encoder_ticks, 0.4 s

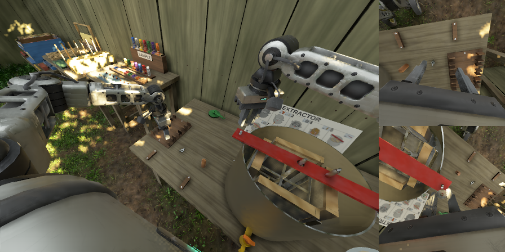R joints 89 11 -82 79 -92 97 34, 473 -2 373, 0 1 -100, -55 84 0, 24. L joints 71 63 -92 97 -101 73 3, 428 331 201, 0 0 -100, 54 84 0, 72. Torso joints 476. Base. Head 26 46. Camera 112 35 670, 62 31 -72, 44 -90 0
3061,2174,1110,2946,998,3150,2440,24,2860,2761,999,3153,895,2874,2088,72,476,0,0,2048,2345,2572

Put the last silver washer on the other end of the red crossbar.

3028,2173,1089,2947,972,3116,2441,0,2860,2761,999,3154,895,2874,2088,72,476,0,0,2048,2344,2572
